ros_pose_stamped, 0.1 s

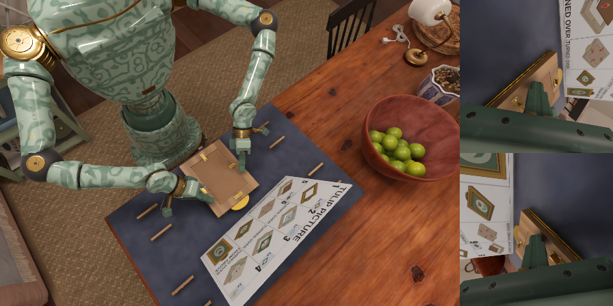R 651 -77 49, 58 46 -68, -53 -43 -74, 0. L 633 86 53, 57 -44 -69, 55 -43 72, 0. Base. Camera 833 -159 886, -30 27 -91, 63 77 2
right_pose: {position: {x: 0.6512, y: -0.0766, z: 0.0489}, orientation: {x: -0.826, y: 0.395, z: -0.176, w: 0.362}}
right_gripper: {position: 0.0000}
left_pose: {position: {x: 0.6329, y: 0.0863, z: 0.0526}, orientation: {x: 0.827, y: 0.405, z: 0.173, w: 0.350}}
left_gripper: {position: 0.0000}
base: {forward: 0.0000, left: 0.0000, turn_left: 0.000}

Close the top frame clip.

right_pose: {position: {x: 0.6509, y: -0.0769, z: 0.0439}, orientation: {x: -0.827, y: 0.396, z: -0.174, w: 0.358}}
right_gripper: {position: 0.0002}
left_pose: {position: {x: 0.6334, y: 0.0871, z: 0.0438}, orientation: {x: 0.827, y: 0.405, z: 0.173, w: 0.349}}
